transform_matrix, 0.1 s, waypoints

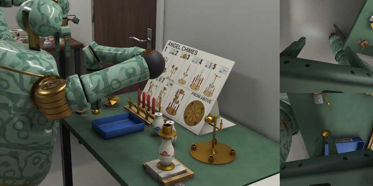R 363 -19 71, 0 0 -100, 99 11 0, 11. L 390 366 202, 0 0 -100, 0 -100 0, 110. Base. Camera -239 -1266 636, 51 79 -35, 84 -54 1
right matrix: -0.106 0.994 -0.001 0.363 0.994 0.106 -0.001 -0.019 -0.001 -0.001 -1.000 0.071; gripper: 0.011
left matrix: 1.000 0.001 0.000 0.390 0.001 -1.000 0.000 0.366 0.000 0.000 -1.000 0.202; gripper: 0.110
base: 0.000 0.000 0.000

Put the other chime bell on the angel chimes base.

right matrix: -0.105 0.994 -0.002 0.381 0.994 0.105 -0.004 -0.055 -0.003 -0.003 -1.000 0.101; gripper: 0.000
left matrix: 1.000 0.001 0.000 0.390 0.001 -1.000 0.000 0.366 0.000 0.000 -1.000 0.203
